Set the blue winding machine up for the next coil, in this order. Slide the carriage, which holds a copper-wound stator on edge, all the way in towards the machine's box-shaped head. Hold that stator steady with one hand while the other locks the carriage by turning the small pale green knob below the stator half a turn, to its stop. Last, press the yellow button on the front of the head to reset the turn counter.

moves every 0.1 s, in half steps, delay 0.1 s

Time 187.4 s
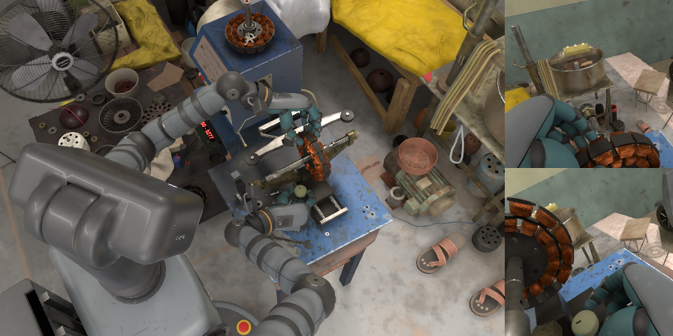C561 R512758373518552584598500479017t514526624i515573626m507543564r491540558l478540552e514705293 L516722391534586463413514454025t515472624i521432626m504432626r488434621l473436609e420710378

R512496501492416500500t501497501i500498500m500500506l500499506
R510496500492418498500t501503501i500497500m500500506r499500506l501499506
R508496500494430499500t501505500i500494500
R504498499495448497500t501506500i500494500
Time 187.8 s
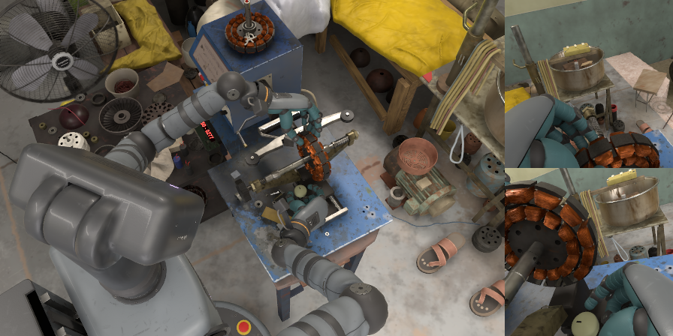C561 R513758374469556576592500538023t515520625i515573626m507543572r490539563l478539558e531690285 L516722391534587463413514454025t515472624i521432626m504432626r488434621l473436609e420709378

R502498498497472497500t500505500i500494500
Rt500504500i500497500
Rt500504500i500499500
R498498500502504500500t500507498i501491498m500500499
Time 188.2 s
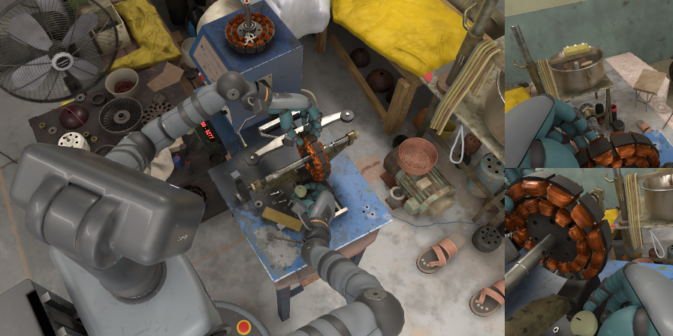C561 R513758373452559565580500560015t515526625i515569626m507543575r490540566l479539560e535687282 L516722391534587463413514454025t515472624i521432626m504432626r488434621l473436609e420709378

R496498499502518500500t502523492i504474491m500500497r500501498l500500498
R492498498503532503500t504537483i507461481r500500497
R490500498505546503500t506542479i508458478m500500497l501500497
R488500497506560501500m500500497r500500497l501501497
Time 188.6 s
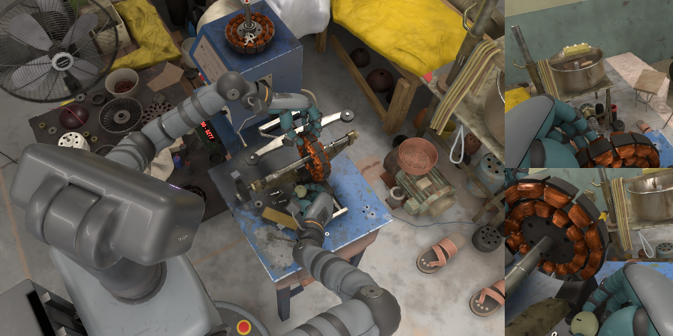C561 R513758373460558571587500549011t514529624i516567625m507543572r490540564l479539558e533688284 L516722391534587463413514454025t515472624i521432626m504432626r488434621l473436609e420709378

R488500497506566501500i508458477m500500497r500500497
R490502500506566501500m500500497l501500498
R490502500506566499500t508538481m500500497r500500497l500500498e423560535
R490502500506564499500e413560533
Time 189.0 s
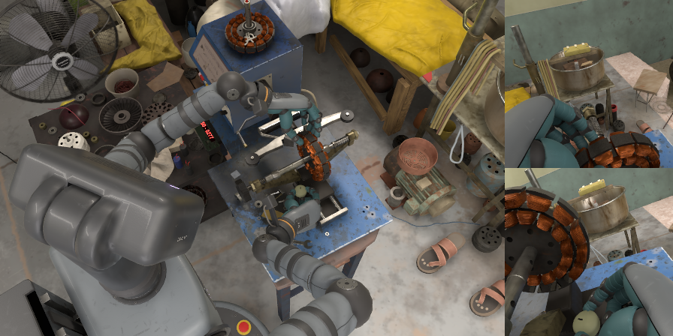C561 R512757374491554583599500511009t513531623i515568625m507543569r490540561l479540556e523697290 L516722391534587463413514454025t515472624i521432626m504432626r488434621l473436609e420709378

R492502500504554499500m500500497r500501497l500500498e418546528
R494502499504542499500t506529488i506465485e432532522
R497500497502524498500t502510497i502487497m500500501r500500501l501500500
Rt500499500i500501500l500500501
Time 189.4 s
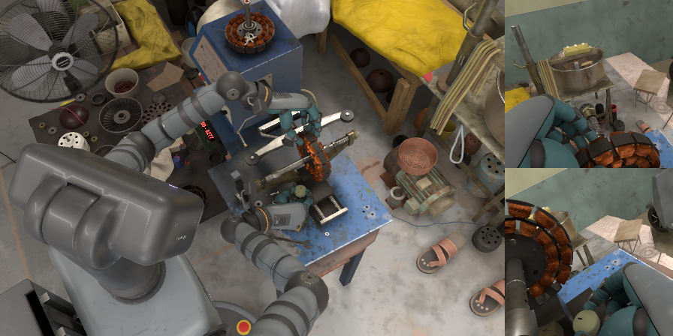C561 R511757374527551582595500469009t513531623i515568626m507543566r490541558l479540553e507707296 L516722392534586463413514453025t515472624i521432626m504432626r488434621l473436609e420710378

R501500496500500500500t500499500i500501500
R503500495500494500500t500498500i500501500
R507500495498478500500t500498500i500501500
R509498496498458502500t500494500i500505500m500500501r500500501l501500501e566468477
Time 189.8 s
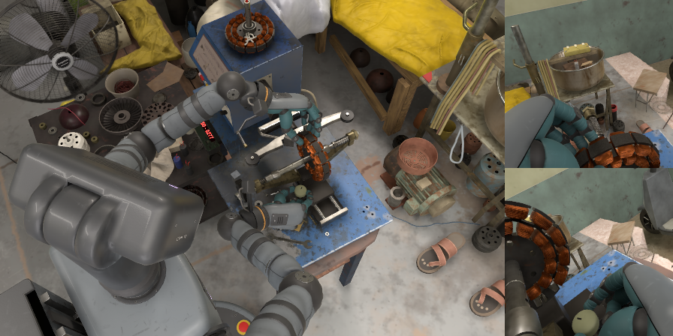C561 R511758374531551580593500464013t514529623i515571626m507543567r490540560l478540554e507708296 L516722392534586463413514454025t515472624i521432626m504432626r488434621l473436609e420710379

R511498496496438501500t500492500m500500504r500500502l500500502e588444470 Lt498472489
R513498497494424501500t501492501i500502500m500500505e594432463
R513496499492416498500t501497501i500499500m500500505r500500502l500500502
R510496502492418498500t501503501i500495500m499500504r500500505l501499504
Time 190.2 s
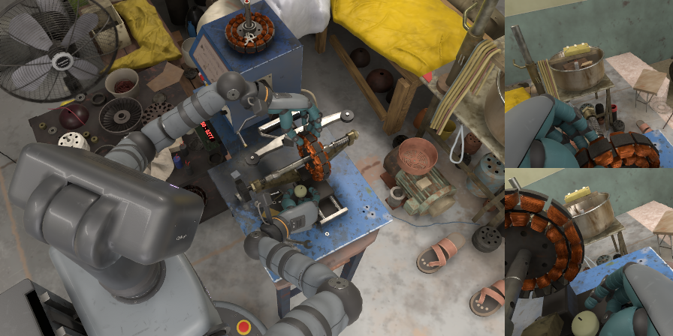C561 R513758374494554584600500508023t514521624i515575626m507543571r490540561l478540556e524697289 L516722391534587463413514453025t515472624i521432626m504432626r488434621l473436609e420710378

R508496502494430499500t501506500i500493499
R506498499497448497500t501506500i500493499
R503500497497472497500t500505500i500494500
Rt500504500i499500500
